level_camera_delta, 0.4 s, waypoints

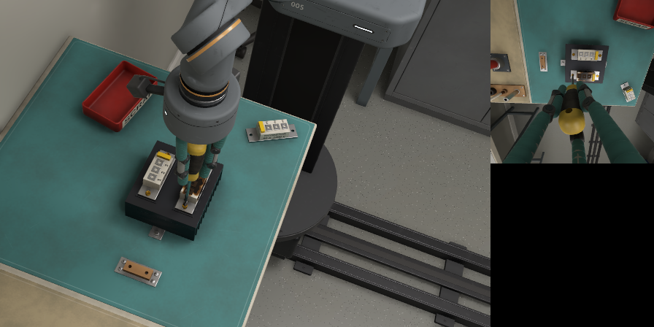R 38 877 561, -1 100 1, -43 -1 90, 28. Base. Camera 1915, 11 83 55, 99 -14 0

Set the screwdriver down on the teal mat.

R500470501500502500491 B500500500
